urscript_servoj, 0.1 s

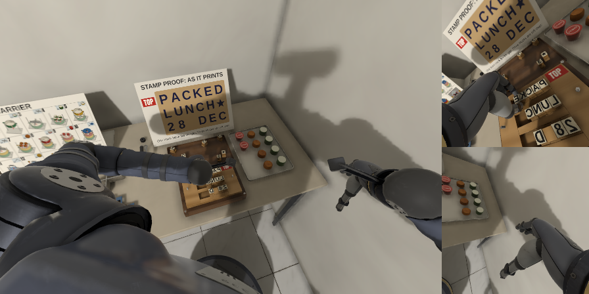R joints 52 45 -59 133 35 -98 69, 458 -146 260, 0 0 -100, 100 0 0, 96, tips 15 -12 123, 21 106 124, 4 106 125, -13 107 122, -28 104 102. L joints 25 55 -67 125 10 -98 113, 385 278 76, -1 0 -100, -67 -74 0, 9, tips 14 -30 124, 16 -62 125, 7 -45 62, -10 -42 56, -22 -41 51. Torso joints 784. Base. Head 29 52. Camera 115 37 708, 53 30 -79, 49 -87 0
servoj([0.9058, 0.7810, -1.0229, 2.3133, 0.6184, -1.7067, 1.1982]) # right
rq_move(0) # right
set_thumb([0.015, -0.012, 0.123]) # right
set_index([0.021, 0.106, 0.124]) # right
set_middle([0.004, 0.106, 0.125]) # right
set_ring([-0.013, 0.107, 0.122]) # right
set_little([-0.028, 0.104, 0.102]) # right
servoj([0.4389, 0.9542, -1.1618, 2.1843, 0.1691, -1.7183, 1.9638]) # left
rq_move(232) # left
set_thumb([0.014, -0.030, 0.124]) # left
set_index([0.016, -0.062, 0.125]) # left
set_middle([0.007, -0.045, 0.062]) # left
set_ring([-0.010, -0.042, 0.056]) # left
set_little([-0.022, -0.041, 0.051]) # left
set_torso([0.784])
set_base([0.000, 0.000, 0.0000])
set_head([0.5135, 0.9119])

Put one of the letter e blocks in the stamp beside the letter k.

servoj([0.4495, 0.9591, -1.1506, 2.1990, 0.1844, -1.7333, 1.9543]) # left
rq_move(222) # left
set_thumb([0.014, -0.028, 0.124]) # left
set_index([0.015, -0.065, 0.125]) # left
set_middle([0.007, -0.045, 0.063]) # left
set_little([-0.021, -0.041, 0.051]) # left
set_base([0.000, 0.000, 0.0001])
